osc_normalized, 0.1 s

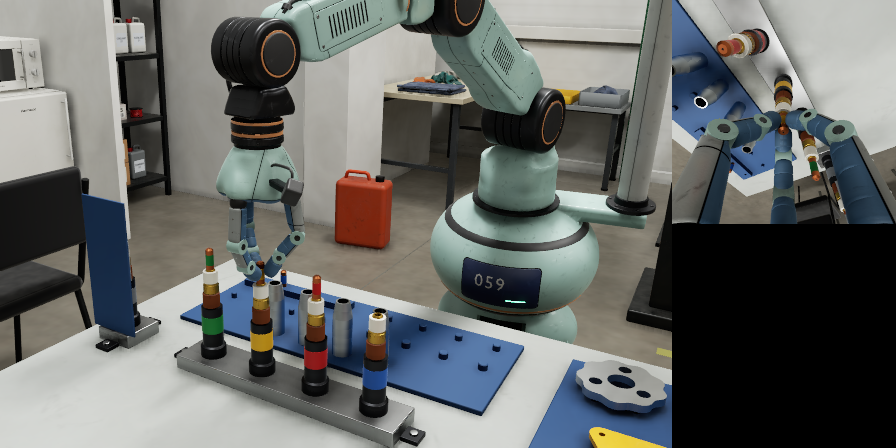R 593 -223 164, 0 0 -100, 37 -93 0, 6, tips 0 -12 146, 10 5 147, -10 5 147. Base. Camera 1252 136 469, -88 -35 -32, -37 93 2

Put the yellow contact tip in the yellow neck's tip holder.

[0.000, 0.000, 0.000, 0.000, 0.000, 0.000, 0.84, 0.000, 0.000, 0.000, 0.000, 0.000, 0.000, -0.010, 0.008, 0.002, 0.000, 0.000, 0.000]
